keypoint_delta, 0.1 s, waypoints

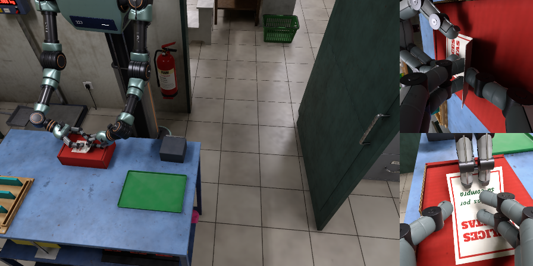R -616 1152 925, 86 45 -22, -24 -1 -97, 28, tips 0 -24 145, 12 23 147, -12 19 145. L -567 1150 900, -81 58 10, 57 82 -7, 0, tips 0 6 144, 12 -5 146, -12 -6 146. Base. Camera 1248, -1 77 64, 100 2 0

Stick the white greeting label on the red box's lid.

R500509504501502505499503497t500500499i500500499m500505502 L501498501499500496499500496t500502500i500498500m500498500 B500500500
